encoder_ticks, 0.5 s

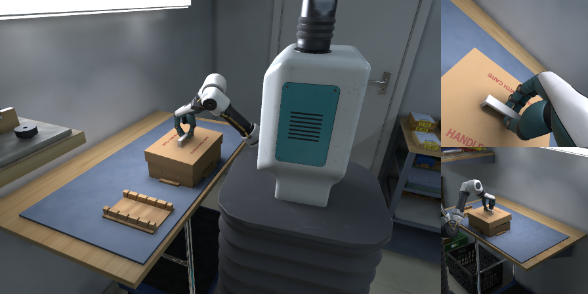R joints 0 24 138 11 -98 20, 389 -304 149, 6 -6 -100, 99 -12 6, 9, tips 15 32 124, 24 56 125, 7 56 126, -10 43 56, -22 42 51. Torso joints 446. Base. Camera -1 590 603, 24 -85 -46, -96 -28 1
2054,2316,3622,2172,933,2276,9,15,32,124,24,56,125,7,56,126,-10,43,56,-22,42,51,446,0,0,2048

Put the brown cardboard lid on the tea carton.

2041,2357,3595,2231,959,2320,0,17,48,119,22,48,123,6,48,122,-10,43,56,-22,42,51,446,0,0,2048
